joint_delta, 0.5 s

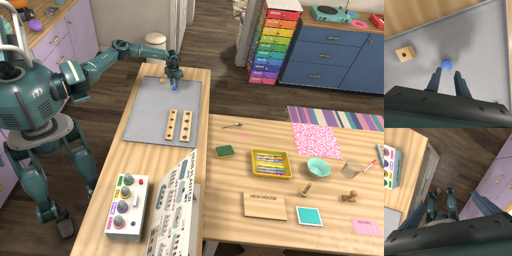R joints 140 39 -110 103 -50 96 -121, 383 -165 378, 0 0 -100, 0 -100 0, 110. L joints 90 127 -110 56 -81 69 39, -62 788 58, -2 9 -100, 93 36 2, 31. Torso joints 418. Base. Camera 1084 87 1084, -55 42 -72, 54 84 7

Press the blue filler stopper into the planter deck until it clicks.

R500500500499500500500500 L513481486446506501487500 B500500500
